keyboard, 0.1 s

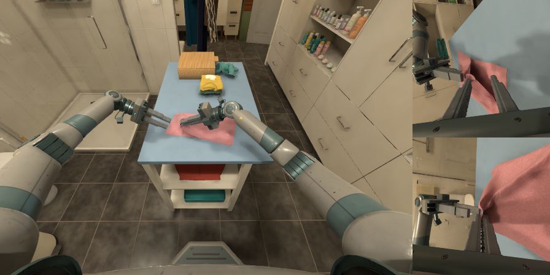R -110 561 564, -87 45 17, 44 89 -10, 3. L -202 576 574, 86 50 -6, -50 86 3, 44. Base. Head 0 50. Camera 638, 0 77 64, 100 0 0

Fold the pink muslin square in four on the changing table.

-
